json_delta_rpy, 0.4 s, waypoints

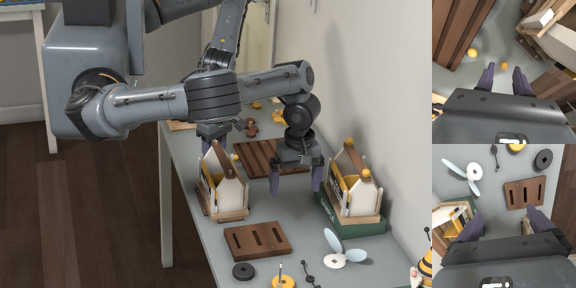R 491 -211 172, 0 0 -100, -97 -26 0, 94. L 297 117 42, 0 0 -100, -71 -71 0, 40. Base. Camera 309 -1598 1165, 0 85 -53, 100 2 2

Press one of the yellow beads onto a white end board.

{"right": {"position": {"x": -0.3, "y": -0.1, "z": 0.1}}, "left": {"position": {"x": 0.2, "y": -0.1, "z": -25.9}, "grip": 0.00}}
